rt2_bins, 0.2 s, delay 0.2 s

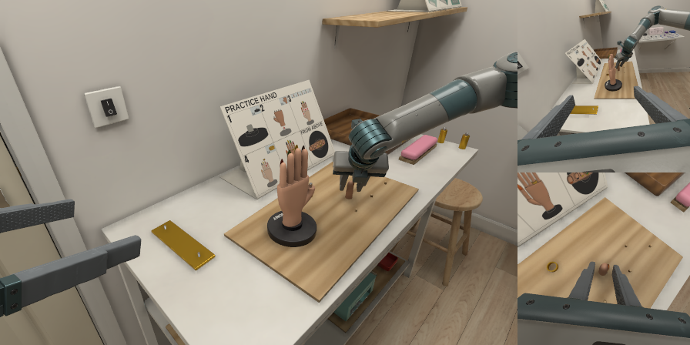R 601 -452 54, 32 -45 -83, -81 -58 0, 38. L 610 210 310, 18 -92 -36, -98 -19 0, 128. Base. Camera 257 271 555, 61 -61 -51, -72 -70 -3

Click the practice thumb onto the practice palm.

0 128 128 128 128 128 128 180 128 128 128 128 128 128 0 128 128 128
